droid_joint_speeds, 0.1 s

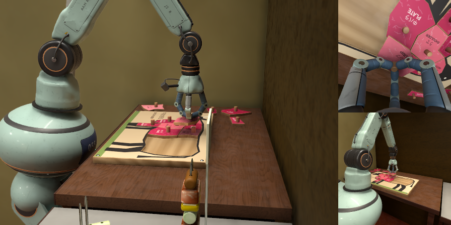R joints -4 19 119 0 33 -84, 402 34 70, 1 1 -100, 4 100 1, 8, tips 0 -13 132, 10 6 132, -10 6 132. Torso joints 277. Base. Camera 524 -1312 424, -14 96 -24, 99 14 0

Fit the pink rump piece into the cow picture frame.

[0.64, 0.06, -0.09, 0.18, 0.04, -1.29, 1.00, 0.000, 0.000, 0.000, 0.000, 0.000, 0.000, 0.000, 0.000, 0.000, 0.000, 0.000, 0.000, 0.00]
